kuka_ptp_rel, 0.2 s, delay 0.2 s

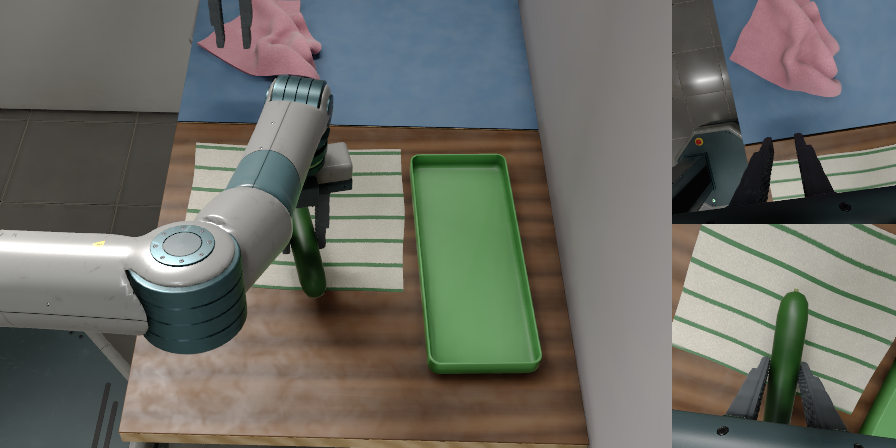R joints 95 9 -103 91 -86 78 -23, 581 49 830, 0 0 -100, 97 25 0, 39. L joints 102 71 -96 128 96 -92 147, 455 372 925, 0 0 -100, 100 0 0, 29. Torso joints 620. Base. Camera 653 -767 1865, -2 63 -77, 100 4 1

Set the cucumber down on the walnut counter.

R: PTP_REL {A1 -0.88, A2 -3.14, A3 -0.38, A4 -1.75, A5 -0.41, A6 -0.46, A7 5.12}
R: GRIP(33.7)
L: PTP_REL {A1 -0.06, A2 -0.06, A3 -0.08, A4 -0.02, A5 -0.09, A6 0.08, A7 0.03}
